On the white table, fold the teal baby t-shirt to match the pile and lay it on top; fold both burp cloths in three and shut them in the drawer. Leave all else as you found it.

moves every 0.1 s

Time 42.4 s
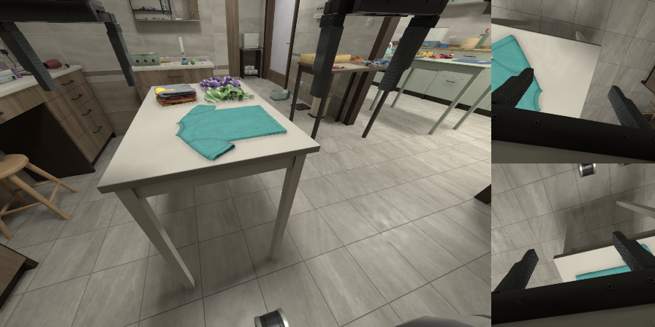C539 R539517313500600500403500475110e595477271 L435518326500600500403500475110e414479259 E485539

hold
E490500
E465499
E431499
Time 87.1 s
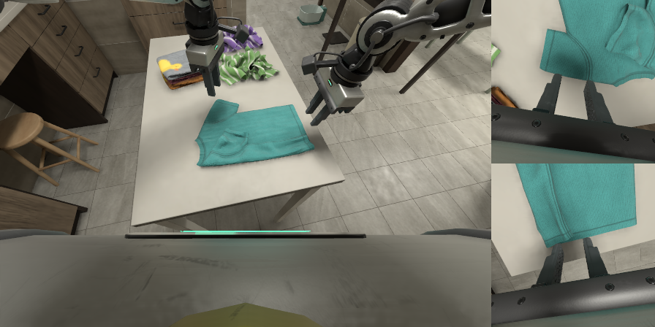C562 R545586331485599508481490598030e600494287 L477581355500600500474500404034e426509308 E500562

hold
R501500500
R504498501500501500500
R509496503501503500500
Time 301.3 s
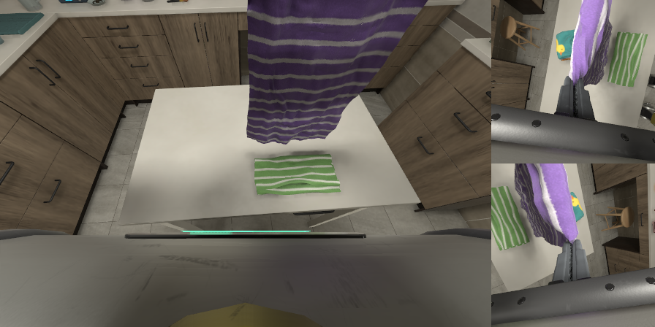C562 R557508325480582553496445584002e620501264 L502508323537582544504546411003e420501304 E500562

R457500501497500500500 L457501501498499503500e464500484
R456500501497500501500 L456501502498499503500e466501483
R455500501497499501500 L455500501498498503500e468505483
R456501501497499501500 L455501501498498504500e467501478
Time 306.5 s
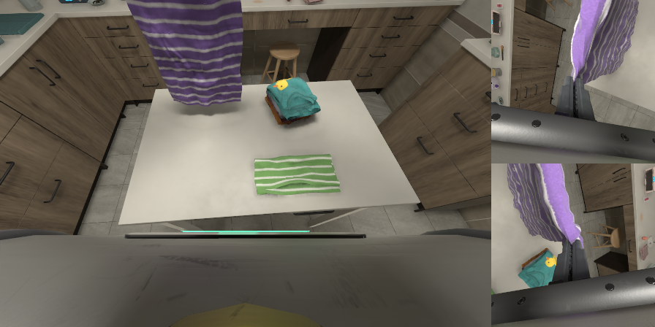C562 R494511374480580556496442582002e560489302 L438512371514581557504557418003e395507291 E500562

hold
hold
hold
hold
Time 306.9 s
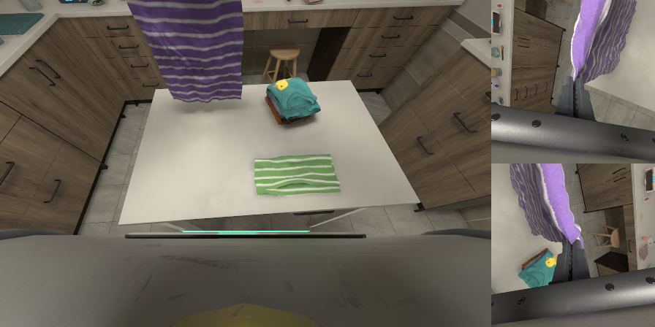C562 R494511374480580556496442582002e560489302 L438512371514581557504557418003e395507291 E500562

hold
hold
R501505499499500499500 L500505499499500500500
R501511498498500499500 L500511498498500500500
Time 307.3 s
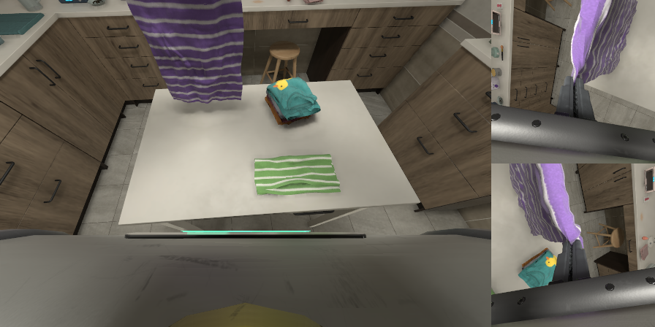C562 R494512374480581555496443582002e560489302 L438512371514581557504557418003e395507291 E500562

R501514497498500500500 L500514497498500500500
R501513496498500500500 L500514496498500500500
R501513495498500500500 L500514495498500500500
R500514494498500500500 L499514494498500500500
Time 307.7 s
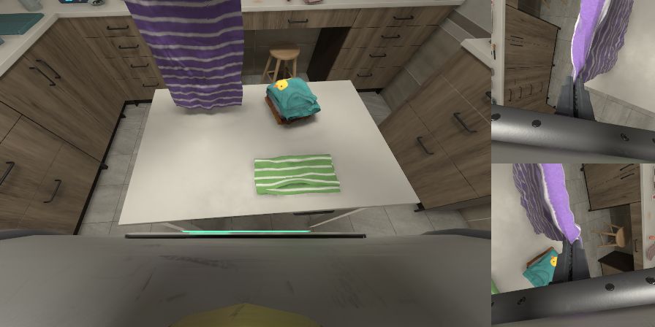C562 R495517372480583553496445584002e562491303 L438518370514583554504554416003e393510290 E500562

R500515493498500500500e506502500 L500514494498500500500
R501515493497500500500e506501499 L500515493497500500500
R501514492497500500500 L500515492497500500500
R500515491497500500500 L500515491497500500500
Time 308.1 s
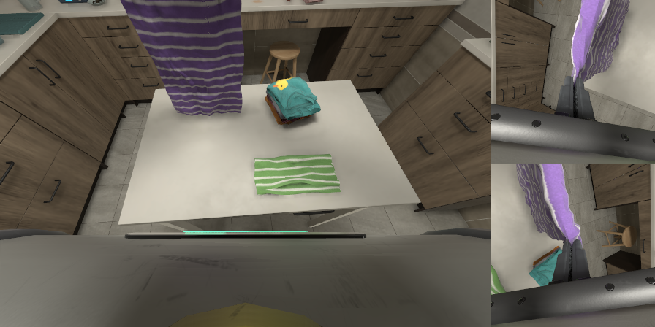C562 R495525369480585549496449586002e565492303 L438525366515585551504551414003e391512288 E500562

R501516489495500500500 L500516489495500500500e495502495
R502517486493500499500 L501517486493500500500
R502518482492500499500 L501517482492500500500
R501519478492500499500 L501519478492500500500
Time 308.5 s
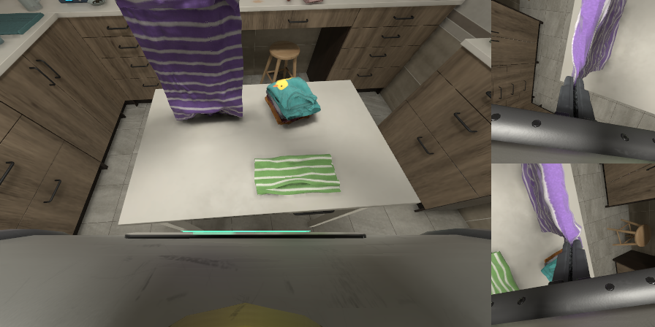C562 R495532363481589541496457590002e567495304 L438532360515589543504543410003e388514286 E500562

R501518475492500499500 L501519475492500500500
R502518472492500499500 L501519472491500500500
R502519470491500499500 L502519470491500500500
R501519469491500498500 L502519468492500500500
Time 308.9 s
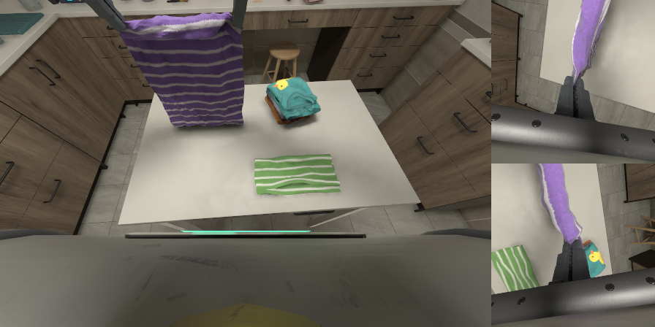C562 R496540352482593532495467594002e571497304 L439540350514593533504533406003e385517282 E500562

R501519468492500498500 L502519468492500500500
R502519467492500499500 L501518468491499500500
R502519468491501499500 L502518468491499501500
R502518469491501499500 L502518468492500501500
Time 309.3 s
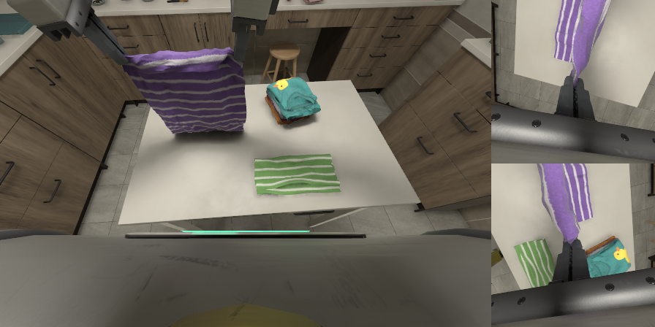C562 R496549336484597518495481598002e574499304 L439549334514597520505519402003e381519277 E500562

R501517470492500499500 L501518469491500500500
R501517471492500499500 L501517471491500500500
R502516473491500499500e502504501 L502516473491500500500
R502516474491500499500 L502515474491500500500
